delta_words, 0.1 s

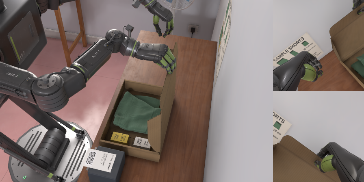R 122 701 768, 59 80 -14, 78 -60 -18, 0, tips 15 40 124, 20 53 124, 4 53 125, -12 53 122, -28 58 110. L 117 758 1048, 5 99 -10, -94 8 32, 4, tips 15 -37 124, 21 -56 125, 4 -57 125, -12 -57 122, -28 -59 109. Base. Camera 1041, 0 73 68, 100 0 0

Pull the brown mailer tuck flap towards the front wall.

R left 4 down 11 away 1 tipnear 1 tipright 5t503525489i500487494m501493497r501494498l500494498 L right 1 open 1t500500499i501500500m500499500r500500500l500500500 B500500500
